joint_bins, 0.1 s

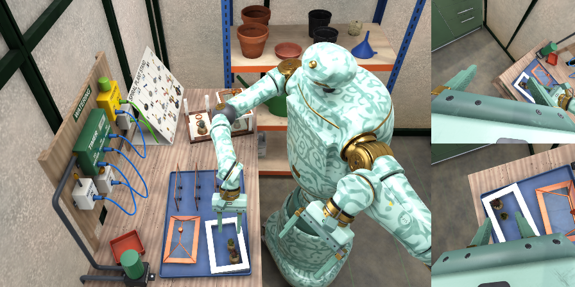R joints 86 -3 -82 77 -134 80 -9, 504 170 120, 19 42 -89, 91 -42 0, 50. L joints 20 85 31 128 125 -120 -88, 416 432 363, 63 9 -77, 27 -96 11, 110. Torso joints 296. Base. Camera 708 756 1154, -20 -67 -71, -94 34 -5

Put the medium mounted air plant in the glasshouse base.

124 124 129 119 135 120 112 116 128 128 128 128 128 128 128 255 128 128 128 128
